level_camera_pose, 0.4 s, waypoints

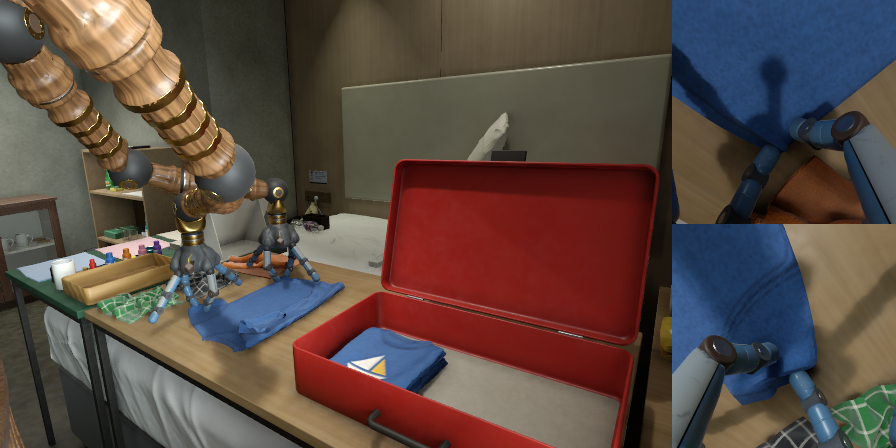R -401 482 1124, 0 100 0, -83 0 56, 22, tips 0 -21 178, 146 0 157, 0 21 179, -146 0 157. L -200 482 1339, 0 100 0, -57 0 -82, 21, tips 0 21 179, 146 0 158, 0 -20 178, -146 0 158. Base. Camera 502, -1 23 97, 100 4 0
R400621531500600500417500556022t500500500i500500500m500500500r500500500 L450621585500600500443500418021t500500500i500500500m500500500r500500500 B500500500

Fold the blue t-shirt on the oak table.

R401621530500600500417500556010t500507501m500494501 L449621583500600501443500418007t500492500m500508500
